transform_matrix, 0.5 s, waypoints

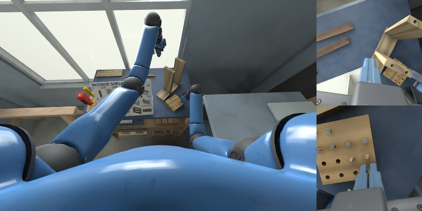R 537 -227 907, 21 15 -97, 59 -81 0, 6. L 730 -34 1213, 28 -15 -95, -49 -87 -1, 0. Base. Head -2 62. Camera 95 -3 1677, 47 -2 -88, -4 -100 0
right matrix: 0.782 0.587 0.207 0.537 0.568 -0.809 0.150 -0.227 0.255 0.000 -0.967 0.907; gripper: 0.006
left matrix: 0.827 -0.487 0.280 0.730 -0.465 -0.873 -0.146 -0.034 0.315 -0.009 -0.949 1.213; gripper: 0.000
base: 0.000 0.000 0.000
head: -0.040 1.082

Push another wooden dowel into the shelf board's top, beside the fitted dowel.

right matrix: 0.783 0.588 0.206 0.537 0.568 -0.809 0.150 -0.227 0.255 0.000 -0.967 0.943; gripper: 0.000
left matrix: 0.827 -0.487 0.280 0.730 -0.465 -0.873 -0.146 -0.034 0.316 -0.009 -0.949 1.213
